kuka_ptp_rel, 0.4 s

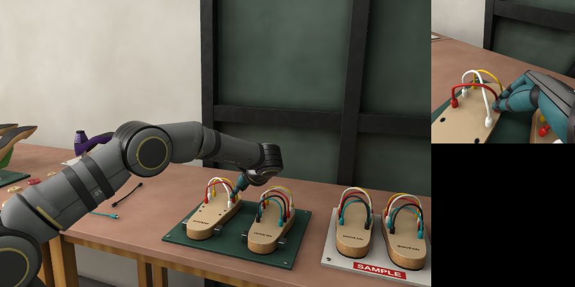R joints 30 55 -2 55 57 61 -47, 625 -161 68, 2 56 -83, 100 2 4, 0, tips 14 34 106, 15 44 106, 6 36 57. Torso joints 428. Base. Camera -234 -469 454, 89 38 -26, 39 -92 -1

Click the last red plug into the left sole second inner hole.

PTP_REL {A1 0.03, A2 0.35, A3 0.06, A4 -0.16, A5 0.05, A6 -0.13, A7 -0.17}
SET_middle({middle_x 0.0, middle_y 0.0, middle_z 1.1})
